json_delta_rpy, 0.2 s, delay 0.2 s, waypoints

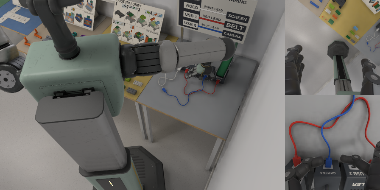R 431 -573 761, 8 1 -100, 41 91 4, 32, tips 0 -27 129, 23 96 135, 0 23 130, -23 93 137. L 532 184 1387, 0 0 -100, 0 -100 0, 126, tips 0 76 145, 23 -74 147, 0 -74 147, -23 -74 147. Base. Camera -489 -248 1938, 58 4 -81, -6 -99 -10

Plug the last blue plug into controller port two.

{"right": {"position": {"x": -20.1, "y": 91.3, "z": 13.9}, "rotation": {"roll": 0.6, "pitch": 0.8, "yaw": 21.2}, "thumb": {"thumb_x": 0.0, "thumb_y": 0.1, "thumb_z": 0.0}, "index": {"index_x": 0.0, "index_y": 6.4, "index_z": -5.5}, "middle": {"middle_x": 0.0, "middle_y": 1.2, "middle_z": 0.0}, "ring": {"ring_x": 0.0, "ring_y": 8.3, "ring_z": -6.5}}, "left": {"position": {"x": 0.0, "y": -0.2, "z": -0.1}, "rotation": {"roll": -0.1, "pitch": -0.1, "yaw": 0.0}}, "base": {"forward": 0.0, "left": 0.1, "turn_left": 0.0}}
